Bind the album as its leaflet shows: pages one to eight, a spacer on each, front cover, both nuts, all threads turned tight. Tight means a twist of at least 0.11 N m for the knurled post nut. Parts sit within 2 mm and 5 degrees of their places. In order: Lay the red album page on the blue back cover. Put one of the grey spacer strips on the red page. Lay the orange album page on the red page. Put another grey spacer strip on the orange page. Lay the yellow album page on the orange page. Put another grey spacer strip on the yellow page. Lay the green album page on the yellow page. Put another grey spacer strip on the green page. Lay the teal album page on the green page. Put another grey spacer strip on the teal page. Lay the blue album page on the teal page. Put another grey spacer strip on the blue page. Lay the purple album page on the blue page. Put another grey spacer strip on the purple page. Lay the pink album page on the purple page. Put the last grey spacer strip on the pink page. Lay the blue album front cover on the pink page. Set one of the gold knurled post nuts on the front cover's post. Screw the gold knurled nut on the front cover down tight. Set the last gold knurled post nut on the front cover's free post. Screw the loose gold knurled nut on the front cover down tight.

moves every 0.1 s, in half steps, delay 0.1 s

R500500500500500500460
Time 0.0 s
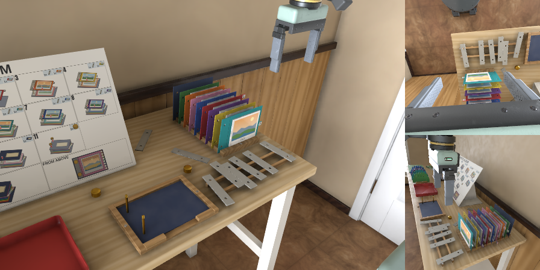C533 R558565427500600500422500438110e624491368

R496506507501492504460
R487514518502480508460
R475526530502466514460
R466536541504452522460
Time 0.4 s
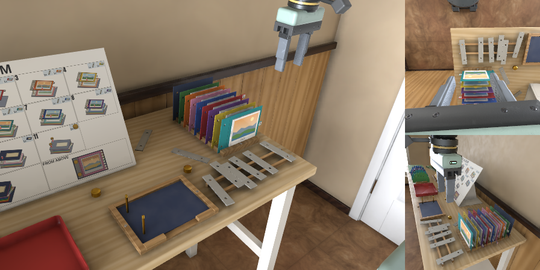C533 R555568431494600501432496427033e623492370

R462540549505444526480
R461542551505440526500
R461542551504440528500
R461542551504440528500
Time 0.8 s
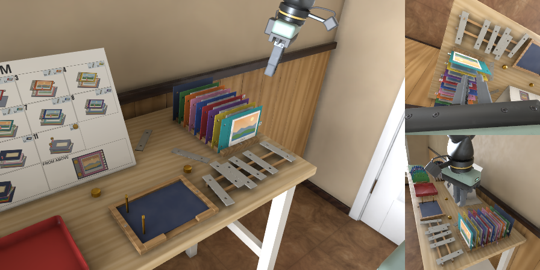C533 R546578442475597497472489405013e621495381

R463542550506440527500
R462542549506440527500
R463540546506440527500
R463540546506440527500
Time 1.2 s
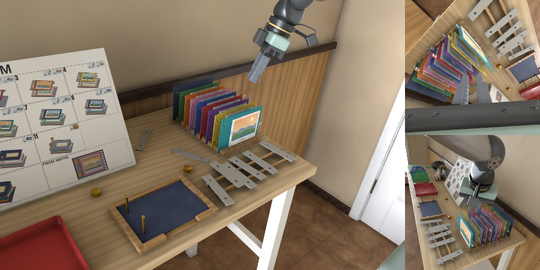C533 R538587453459590485520492402013e619504398

R463544546505442526500
R463548544505444526500
R470546532504456522500
R480542516503474512500
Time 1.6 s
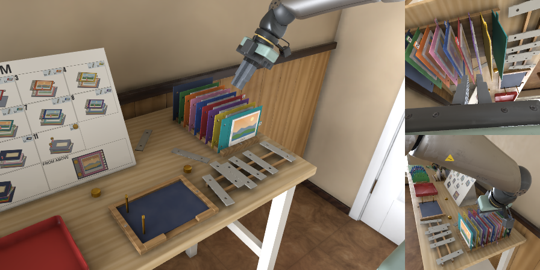C533 R530597462453583470557503418013e617520417

R488528503502488506500
R494512500
hold
hold
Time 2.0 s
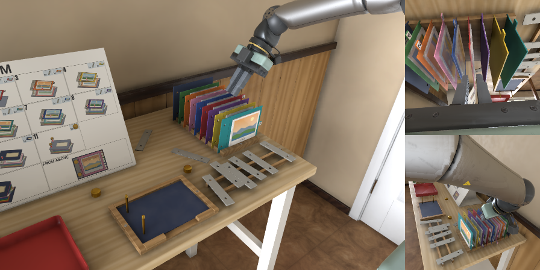C533 R529601462452582468562505421013e617524420

R499502498
R494512493
R486524489
R482532487
R480532487
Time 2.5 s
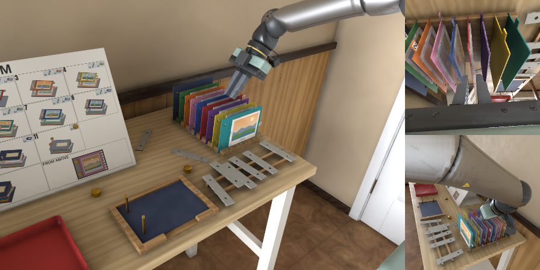C533 R527604461452582468561505421013e615525421

R482530487
R486526489
R492514494
R498504499
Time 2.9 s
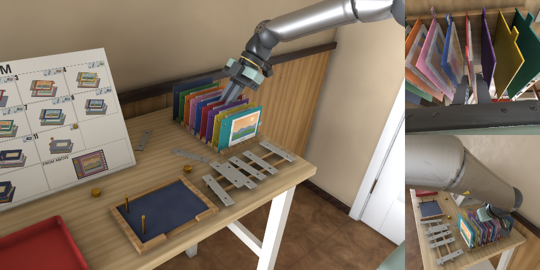C533 R523610458452582468561505421013e613527421

hold
hold
R500500500500500500487
hold
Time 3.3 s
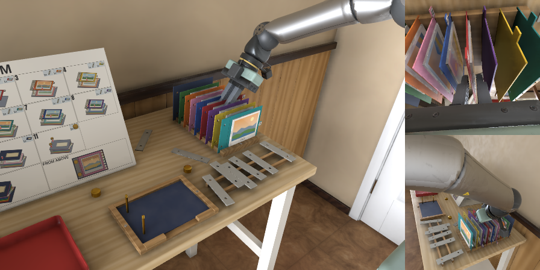C533 R523611458452582468562505421004e613527421

hold
hold
R498496501
R490480495
R478464483
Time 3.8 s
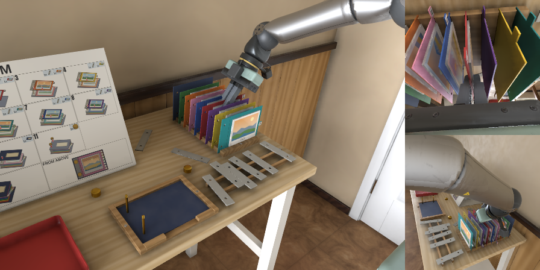C533 R523610458453582467562504421004e612526421

R453464462502500501500
R431474443
R419478436
R418478434
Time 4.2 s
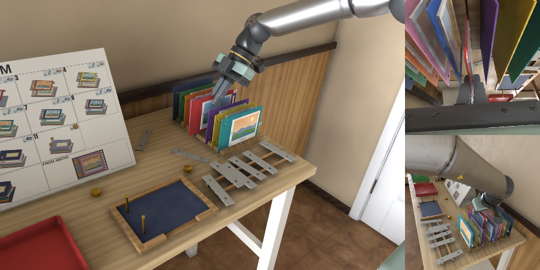C533 R511603448453582468562505422004e606524415

R418478434
R422482433498500499500
R434490423491500492500
R451498410483502484500
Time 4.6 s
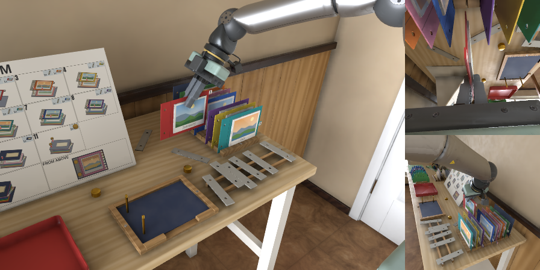C533 R494599434454582466562503422004e594525410

R474510397470502475500
R495522391461500468500
R505526390458500464500
R507524390456500465500
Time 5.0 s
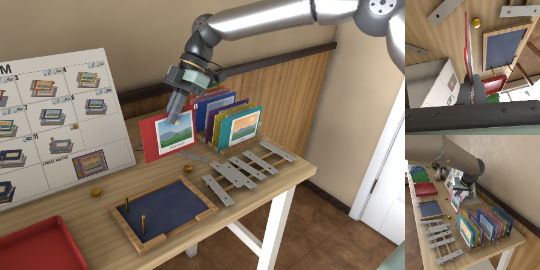C533 R489602410470580447558471424004e585531406

R506524392456500465500
R503524397459500466500
R502532422469500474500
R502538451480502483500
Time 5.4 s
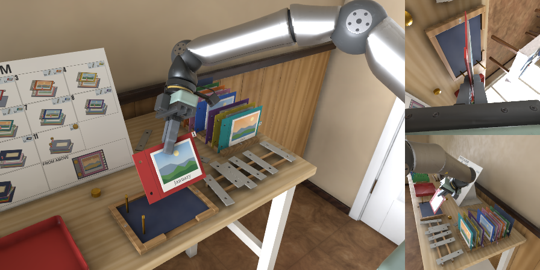C533 R490607387489565424546436439004e577540406

R502536477
R500530492497500497500
R499518498
R500506500
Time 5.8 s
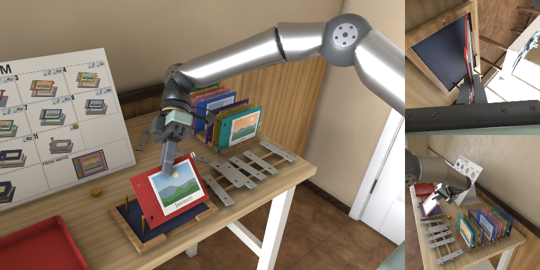C533 R490615382493560420541429443004e574545407

hold
hold
R500500500500500500540
R500500500500500500540
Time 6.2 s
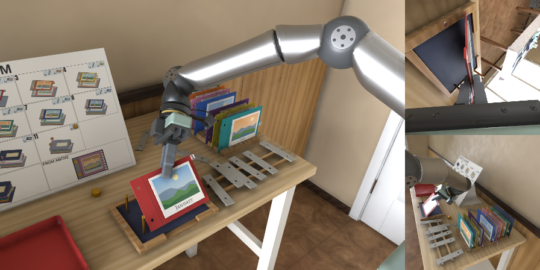C533 R490615383493560420541429443005e574544407

R500500500500500500540
R501500502500500500540
R501500502500500500540
R500500500500500500528
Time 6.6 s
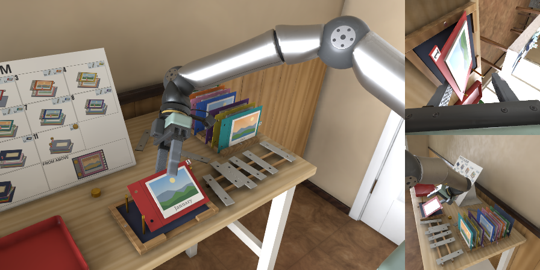C533 R490615383493560420541429443092e574544407

hold
hold
R498500501
R494508508
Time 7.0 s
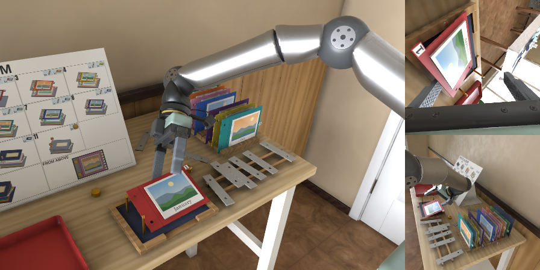C533 R490615383493560420541429443110e574545407

R489514514502500501500
R486512515511498501500
R483506513521494500500
R486506502534490501500
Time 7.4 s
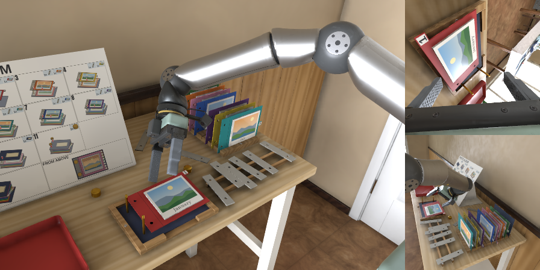C533 R487617386494566425543434438110e571547404

R491508492544488502500
R496510487549486502500
R498514486551486502500
R499518484551488502500
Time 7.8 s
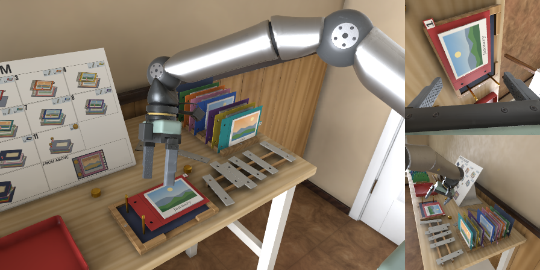C533 R485620383499588453551460424110e569537392

R501518481549486502500
R503518480549486502500
R503518480547488503500
R501512483536490502500
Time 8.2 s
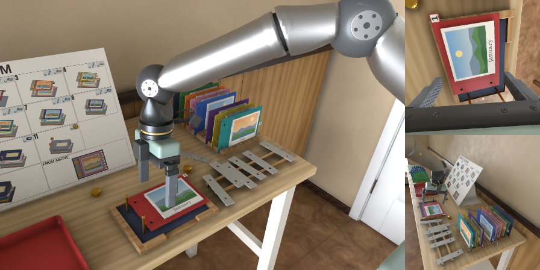C533 R486624379500599488559490420110e567528376

R501508489525492501500
R501504496515496500500
hold
hold
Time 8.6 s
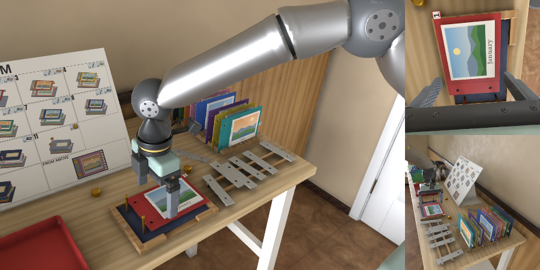C533 R486625378500600500562500421110e567526370

hold
R499514498500500500487
R499524498
R500524500
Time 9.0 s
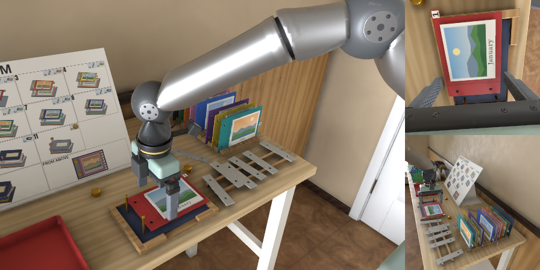C533 R486628377500600500562500421110e566528370

R500514500
R500508500
hold
hold
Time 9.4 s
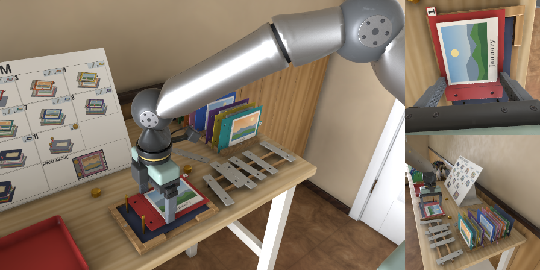C533 R486630377500600500562500421097e565528370

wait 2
R500500500500500500460
R500500500500500500460
R500502500500500500460
R500500500500500500490
R500492500500500500490
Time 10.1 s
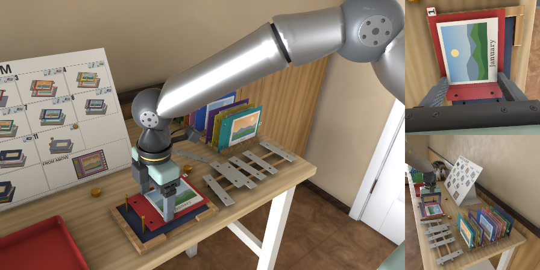C533 R486629377500600500562500421087e565528370

R500478500500500500490
R500454500
R500432500
R495432491506502500500
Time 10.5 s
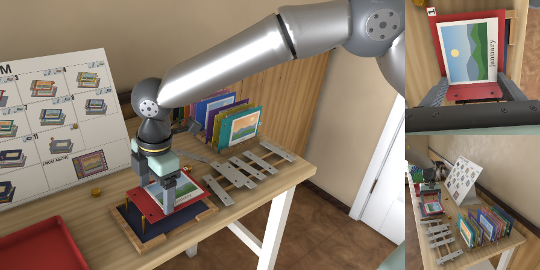C533 R486620377500600500562500421087e568524370

R488450472516502497500
R485476463522500496500
R488502474516500497500
R495514489508500498500
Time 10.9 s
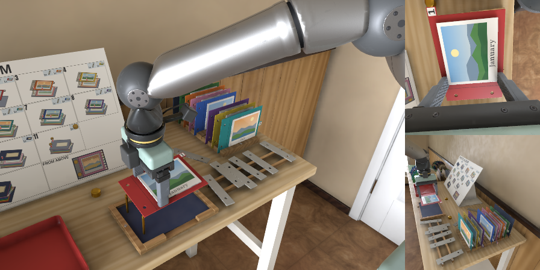C533 R483614371502599513561509421087e567524361

R497510497
hold
hold
R500508500
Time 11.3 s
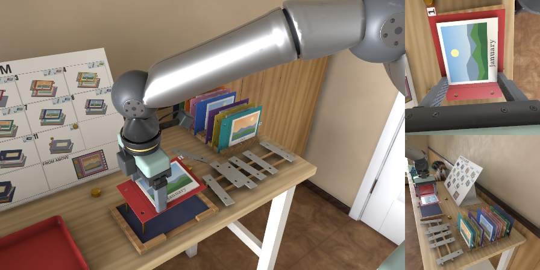C533 R483615371503599514561509422087e566525360

R500514500502500499500
R500518500
R500518500
R500516500
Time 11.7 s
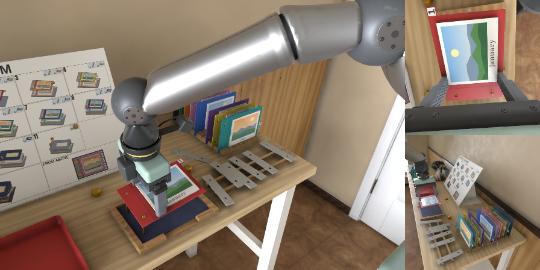C533 R483619371503599515561510422087e565526360

R500514500
hold
hold
R500500500
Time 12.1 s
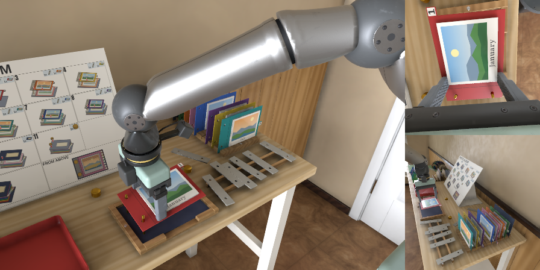C533 R483621371503599515561510422087e564527360

hold
R500504500498500501500
R500518500490500503500
R501536502482498503500
R501544502482498503500
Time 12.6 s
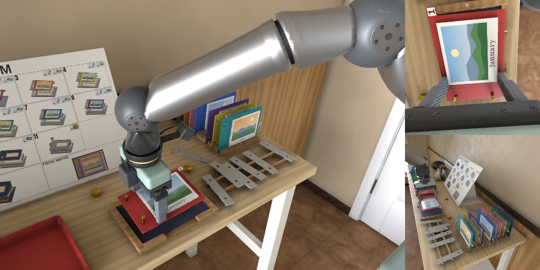C533 R483625371501600508562505422087e564528364

R501540502486500502500
R500522500492500500500
R500506500496500501500
hold
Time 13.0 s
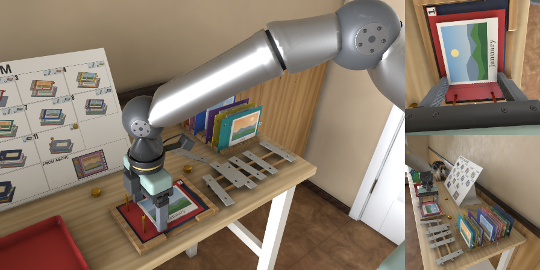C533 R483630371500600500562500421087e563530368

R500500500
R501500502500500500510
R500500500500500500507
hold
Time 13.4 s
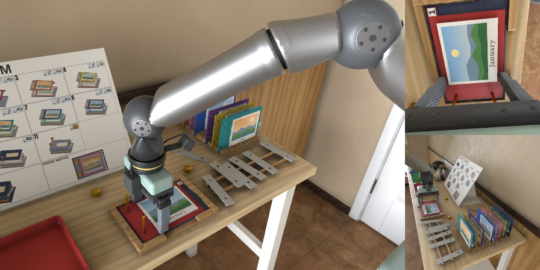C533 R483630371500600500562500421094e563530368

hold
R500496500
R500476500
R502454501500504500500
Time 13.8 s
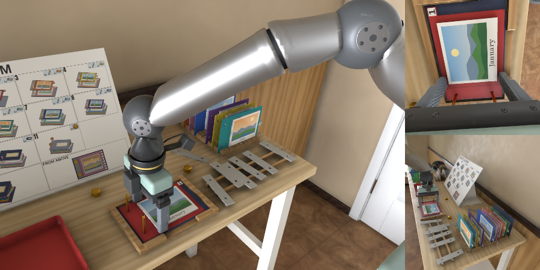C533 R483628371500600500562500421094e564529368

R513436509500518500500
R528430519500536500500
R543452527500556500500
R553480532500572500500
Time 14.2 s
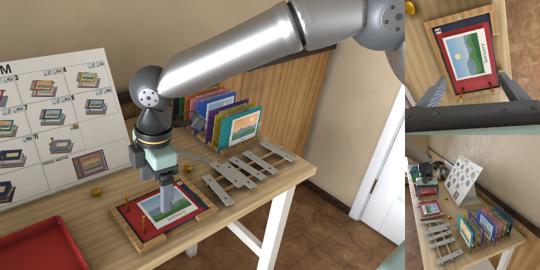C533 R489615375500600500539501408094e571520367

R556494534499576498500
R556492536499576498500e531466485
R556492536500576500500
R558492533500576500500
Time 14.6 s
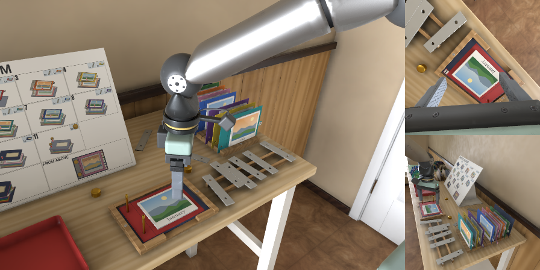C533 R501614382500600500480500402094e579512364

R556494536500578500500
R556496534500578500500
R556498534500576500500
R553504532500570500500
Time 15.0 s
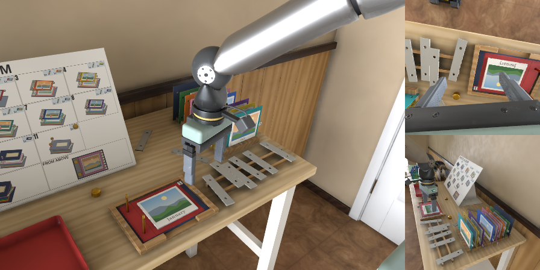C533 R514613390499600500428500430094e586506362

R538522522499550498500
R520534513499526498500
R507524504500510500500
hold
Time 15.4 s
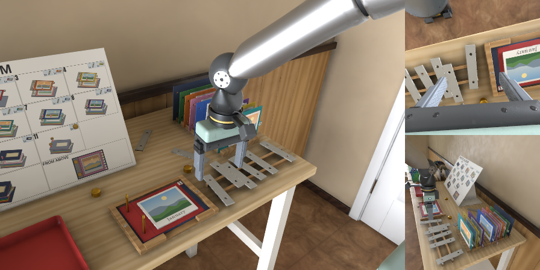C533 R520618393500600500413500451094e586506362

R500500500
hold
R500504500500500500460
R500518500500500500460
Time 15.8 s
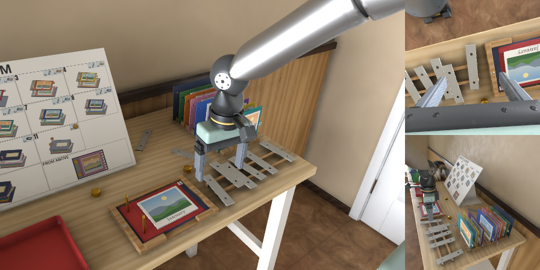C533 R520618393500600500413500451082e586506362

R500534500500500500460
R500546500500500500476
R500550500
R498538501500498500500
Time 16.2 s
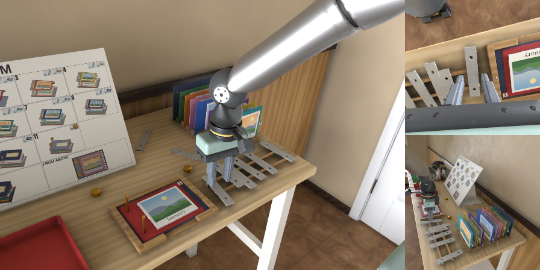C533 R520627393500600500413500451030e582509364

R499522498
R499510498
hold
hold
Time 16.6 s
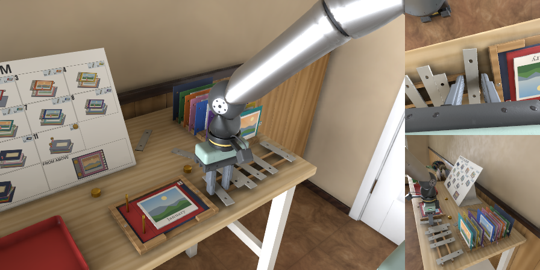C533 R520630393500600500413500450030e580511364

R500500500500500500496
hold
R500500500500500500496
R500500500500500500496
R500500500500500500496
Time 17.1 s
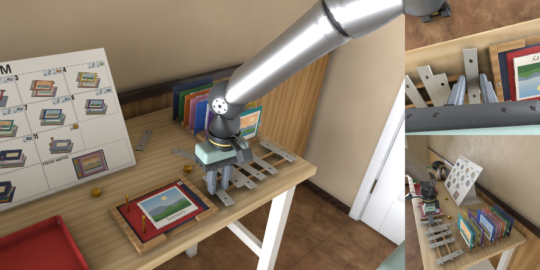C533 R520630393500600500413500450022e580511364

R500500500500500500496
hold
R500500500500500500496
R500498500
R500482500500500500505
R495462497
R480444487502498499500
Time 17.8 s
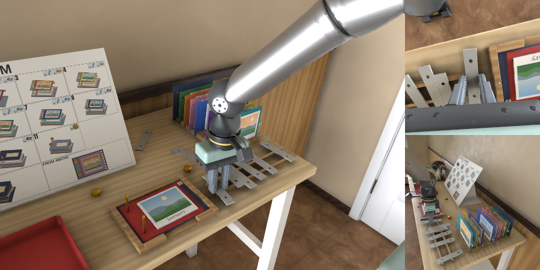C533 R520628393500600500413500450021e582509363

R459440474504496499500
R439460462504494499500
R426482453504494499500
R420492448504494499500
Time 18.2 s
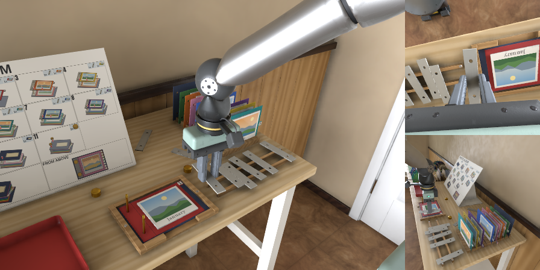C533 R509617387500600502415502447021e579511358

R420492448504492499500
R420492448504492501500
R420494448504492501500
R423494450504492501500
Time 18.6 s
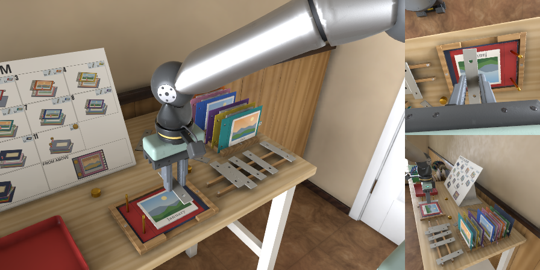C533 R491615375501600506418504442021e569520353

R426496455504494499500
R447506468504496499500
R470516482
R490512493
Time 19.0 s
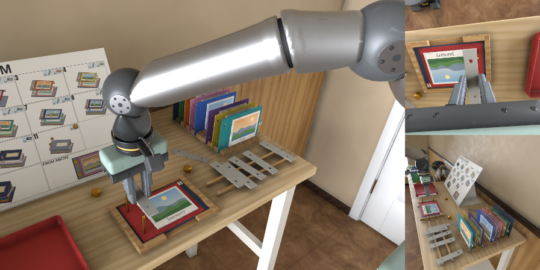C533 R477616367502600509421507439021e561530350

R498504499
hold
hold
R500506500
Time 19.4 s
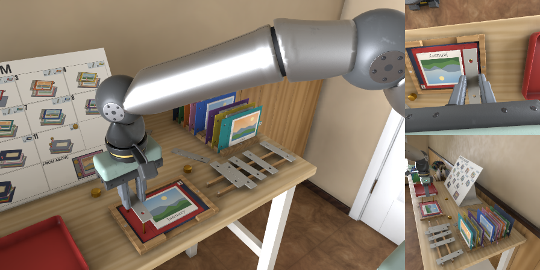C533 R476617366501600509421506439021e561530350

R500512500
R500516500
R500516500
R500516500
